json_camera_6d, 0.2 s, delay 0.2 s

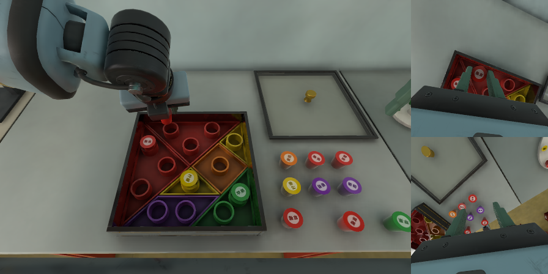R 349 -38 321, 0 58 82, 90 35 -24, 60. L -93 -61 436, -7 17 98, 99 -13 9, 34. Base. Head 0 55. Camera 419, 0 -58 -82
{"right": {"position": [0.349, -0.038, 0.321], "rotation": [0.430, -0.737, 0.522, 0.903, 0.353, -0.245], "gripper": 0.060}, "left": {"position": [-0.093, -0.061, 0.436], "rotation": [-0.148, -0.977, 0.154, 0.986, -0.135, 0.094], "gripper": 0.034}, "base": [0.000, 0.000, 0.000], "head": [0.002, 0.958]}

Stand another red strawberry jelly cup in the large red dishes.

{"right": {"position": [0.348, -0.038, 0.321], "rotation": [0.430, -0.737, 0.522, 0.903, 0.354, -0.244], "gripper": 0.060}, "left": {"position": [-0.088, -0.050, 0.446], "rotation": [-0.148, -0.976, 0.157, 0.987, -0.134, 0.092], "gripper": 0.032}, "base": [0.000, 0.000, 0.000], "head": [0.000, 0.956]}
